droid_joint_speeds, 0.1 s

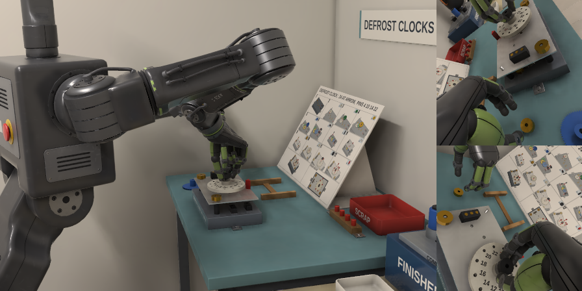R joints 105 18 -117 114 -127 64 -82, 457 2 109, 1 0 -100, 98 21 1, 17, tips 15 30 124, 24 62 126, 6 61 125, -10 40 63, -21 39 57. L joints 65 26 -49 48 90 -90 -82, 577 194 59, 1 0 -100, 10 99 0, 31, tips 15 -24 124, 24 -70 125, 6 -70 125, -10 -40 66, -21 -39 59. Torso joints 438. Base. Camera -305 -1091 514, 54 80 -24, 82 -57 -3

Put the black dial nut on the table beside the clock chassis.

[0.00, 0.00, 0.00, 0.00, 0.00, 0.00, 0.00, 0.98, 0.000, 0.000, 0.000, 0.000, 0.000, 0.000, 0.003, -0.014, 0.004, 0.000, 0.000, 0.000, 0.000, 0.000, 0.000, 0.00, 0.00, 0.00, 0.00, 0.00, 0.00, 0.00, 0.68, 0.000, 0.000, 0.000, 0.000, 0.000, 0.000, 0.000, 0.000, 0.000, 0.000, 0.000, 0.000, 0.000, 0.000, 0.000, 0.000, 0.000, 0.000, 0.00]
